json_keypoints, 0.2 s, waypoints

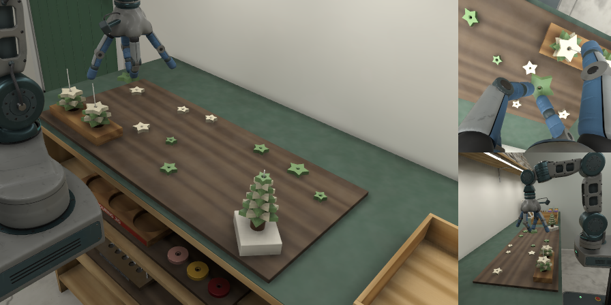R 431 162 187, 1 0 -100, 40 92 0, 12, tips 0 -14 157, 100 0 155, 0 17 158, -105 0 153. Base. Camera -202 -710 639, 64 54 -54, 67 -74 6
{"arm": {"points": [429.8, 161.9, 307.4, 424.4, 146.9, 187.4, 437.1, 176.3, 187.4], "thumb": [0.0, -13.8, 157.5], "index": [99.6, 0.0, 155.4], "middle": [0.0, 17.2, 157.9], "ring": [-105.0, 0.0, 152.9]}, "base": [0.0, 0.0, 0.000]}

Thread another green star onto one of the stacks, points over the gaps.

{"arm": {"points": [393.8, 182.6, 320.5, 388.9, 173.5, 200.5, 398.7, 191.0, 200.4], "thumb": [0.0, 4.1, 146.7], "index": [99.3, 0.0, 155.6], "middle": [0.0, -10.0, 140.9], "ring": [-108.4, 0.0, 150.4]}}
